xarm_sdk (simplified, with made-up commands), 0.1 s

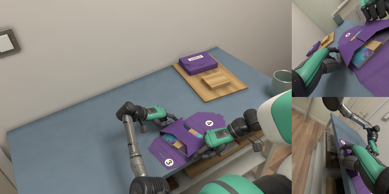R 380 14 0, 8 24 -97, 33 91 26, 0, tips 33 78 95, 29 109 121, 5 40 64, -10 38 58, -22 37 54. L 598 87 0, 1 -26 -97, -4 97 -26, 0, tips 33 -78 94, 27 -109 121, 5 -40 64, -10 -38 59, -22 -37 55. Base. Camera -66 415 822, 70 -28 -66, -43 -90 -8
right.set_servo_cartesian([379.9, 13.5, 0.1, 165.2, -0.3, 159.9])
right.set_gripper_position(0)
right.move_thumb(33.2, 78.3, 94.6)
right.move_index(29.1, 109.3, 121.4)
right.move_middle(5.5, 40.2, 64.2)
right.move_ring(-9.8, 37.8, 57.8)
right.move_little(-22.2, 37.2, 54.3)
left.set_servo_cartesian([598.0, 86.9, 0.2, -165.0, -0.1, -177.6])
left.set_gripper_position(0)
left.move_thumb(32.7, -77.9, 94.4)
left.move_index(27.4, -109.5, 121.4)
left.move_middle(5.2, -40.3, 64.2)
left.move_ring(-9.7, -37.6, 58.6)
left.move_little(-21.6, -37.1, 54.8)
base.move(0.0, 0.0, 0.0)

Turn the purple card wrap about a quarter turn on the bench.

right.set_servo_cartesian([385.8, 28.1, -1.2, 165.2, -0.3, 159.8])
right.move_thumb(33.5, 78.0, 95.0)
right.move_index(29.2, 109.0, 121.3)
right.move_middle(5.6, 39.5, 64.3)
right.move_ring(-9.8, 38.1, 58.2)
right.move_little(-22.6, 37.0, 55.1)
left.set_servo_cartesian([593.6, 70.4, -0.2, -165.0, -0.1, -179.6])
left.move_thumb(32.9, -78.7, 94.3)
left.move_index(28.5, -110.1, 121.2)
left.move_middle(5.2, -39.6, 64.6)
left.move_ring(-9.7, -37.7, 59.3)
left.move_little(-21.9, -36.7, 55.3)
